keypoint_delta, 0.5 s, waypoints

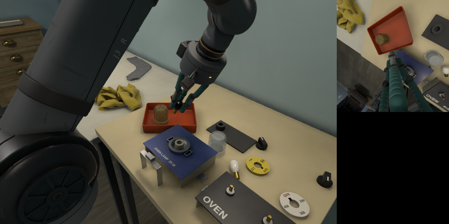R 24 341 525, -33 90 28, 91 23 33, 24. Camera 474, -1 58 82, 100 2 0

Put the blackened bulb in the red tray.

R524551558467436573436470517
